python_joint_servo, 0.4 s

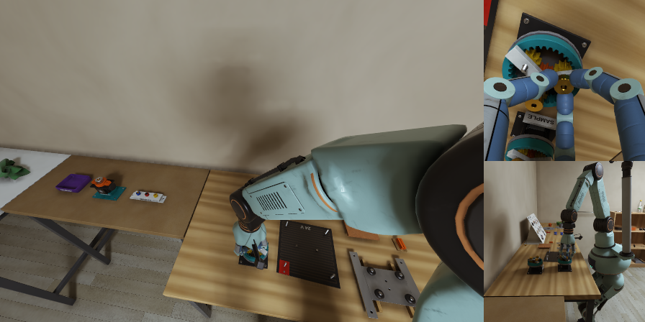R joints -32 8 128 -10 35 -34, 286 189 92, 0 0 -100, 28 96 0, 14, tips 0 -15 146, 13 7 146, -13 8 147. Torso joints 215. Base. Camera 59 210 669, 74 0 -68, 0 -100 0
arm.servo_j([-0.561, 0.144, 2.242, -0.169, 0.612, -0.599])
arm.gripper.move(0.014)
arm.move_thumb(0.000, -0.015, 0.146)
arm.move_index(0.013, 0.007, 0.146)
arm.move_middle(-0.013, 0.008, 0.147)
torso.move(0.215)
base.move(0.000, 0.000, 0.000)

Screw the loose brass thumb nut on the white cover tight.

arm.servo_j([-0.562, 0.144, 2.237, -0.168, 0.620, 0.272])
arm.gripper.move(0.000)
arm.move_thumb(0.000, -0.005, 0.142)
arm.move_index(-0.001, 0.001, 0.139)
arm.move_middle(0.000, -0.002, 0.139)
